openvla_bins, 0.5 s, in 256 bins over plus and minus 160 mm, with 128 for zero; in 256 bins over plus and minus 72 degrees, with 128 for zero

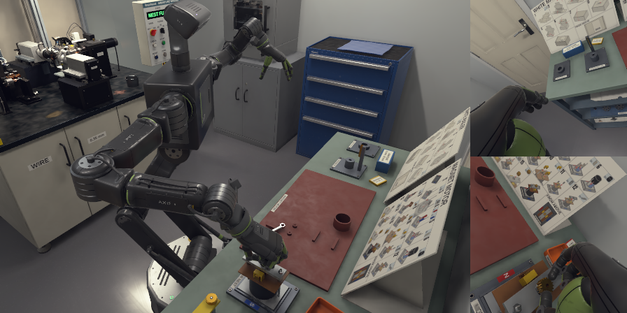R 72 260 811, -1 83 55, 99 8 -11, 8, tips 17 30 107, 18 63 108, 6 45 63, -11 42 56, -22 42 51. L 171 -338 1412, 1 85 53, -99 -7 13, 96, tips 15 12 123, 21 -106 124, 4 -106 125, -13 -107 122, -28 -104 102. Base. Camera 775, -1 -85 -53

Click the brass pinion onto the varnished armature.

128 132 131 128 128 128 0 130 137 122 130 121 122 128 128 128 128 128 128 128 128 128 128 128 129 128 128 128 255 128 128 128 128 128 128 128 128 128 128 128 128 128 128 128 128 128 128
